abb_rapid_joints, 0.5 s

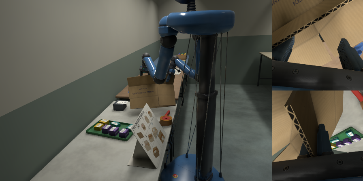R joints 5 -10 132 25 -111 -63, 381 -152 305, 18 39 -90, -93 36 -3, 7. L joints -26 22 102 -1 -112 -62, 534 -2 346, 21 -9 -97, 98 5 20, 87. Torso joints 831. Base. Camera -817 1428 850, 69 -66 -30, -71 -71 -7
T_ROB_R: MoveAbsJ [5.1,-10.2,131.8,25.4,-110.7,-63.2], vmax, fine, tool0;
T_ROB_R: g_MoveTo 7.3;
T_ROB_L: MoveAbsJ [-25.9,22.2,102.4,-0.6,-111.5,-62.0], vmax, fine, tool0;
T_ROB_L: g_MoveTo 87.2;
Set_torso [831.2];
Set_base [0.0,0.0,0.0];

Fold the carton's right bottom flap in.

T_ROB_R: MoveAbsJ [5.0,-10.2,131.9,25.2,-110.4,-62.4], vmax, fine, tool0;
T_ROB_R: g_MoveTo 0.5;
T_ROB_L: MoveAbsJ [-25.9,21.1,114.4,-0.4,-111.8,-62.2], vmax, fine, tool0;
T_ROB_L: g_MoveTo 87.4;
Set_base [-0.1,0.0,0.0];
